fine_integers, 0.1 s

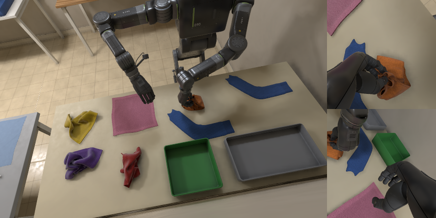R 401 -390 182, 0 0 -100, 86 51 0, 41, tips 15 19 124, 21 75 125, 4 75 125, -13 75 122, -28 78 109. L 404 -146 69, -1 65 -76, -1 76 65, 0, tips 20 -46 122, 26 -59 126, 4 -52 124, -13 -49 122, -27 -51 109. Base. Camera 920 -311 910, -50 -1 -87, 15 98 -10
40065,-39037,18196,15500,27319,-24,4125,1479,1882,12422,2100,7524,12522,413,7491,12506,-1267,7542,12170,-2781,7756,10935,40375,-14563,6897,138,-29410,-10804,0,2004,-4619,12194,2641,-5854,12643,430,-5166,12423,-1253,-4887,12164,-2718,-5131,10908,0,0,0

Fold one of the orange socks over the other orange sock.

40068,-39044,18187,15499,27314,-20,4121,1486,1861,12423,2097,7529,12520,415,7496,12503,-1262,7471,12165,-2775,7773,10934,40247,-14959,6294,146,-29569,-10393,0,1904,-6961,10963,1989,-3752,11733,499,-4581,12129,-1253,-4876,12163,-2718,-5032,10908,4,-14,0
